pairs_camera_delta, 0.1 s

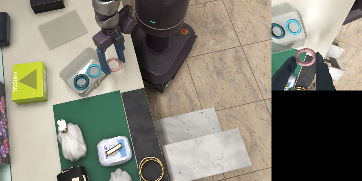R -62 -127 1135, 14 50 85, 73 -64 25, 66. Camera 1876, -1 -35 -94

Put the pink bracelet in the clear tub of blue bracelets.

position x=-53 y=-6 z=+4 rotation rx=-0.8 ry=-1.3 rz=-1.1 grip=-16
